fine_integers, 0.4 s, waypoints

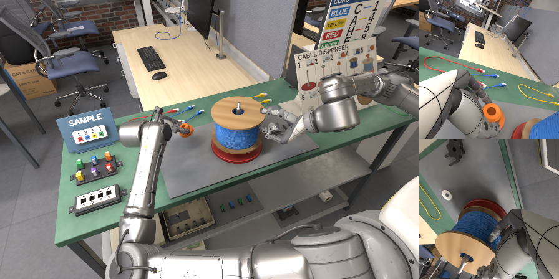R 535 74 1035, 83 56 -1, -2 0 -100, 33, tips 13 17 134, 16 85 136, 6 47 80, -11 44 71. L 698 309 956, 2 -83 -56, -97 -14 17, 20, tips 14 -24 134, 17 -74 135, 7 -47 71, -11 -44 63. Base. Camera 31 444 1526, 68 -24 -69, -36 -93 -3
53546,7448,103450,-14380,7770,-7463,3318,1297,1659,13436,1593,8509,13590,645,4686,8012,-1086,4385,7084,69800,30892,95640,17871,-14070,7766,1982,1429,-2449,13398,1708,-7369,13521,702,-4733,7112,-1117,-4447,6267,0,0,0

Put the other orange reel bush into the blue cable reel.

52639,16953,106174,-15008,6585,-5611,4717,1097,759,13436,1593,9509,13590,623,4701,7956,-1083,4362,7025,64265,31158,99967,15965,-9043,8969,517,1498,-3786,13149,1861,-5995,13189,702,-4833,6812,-1119,-4714,5991,-3,-1,-2
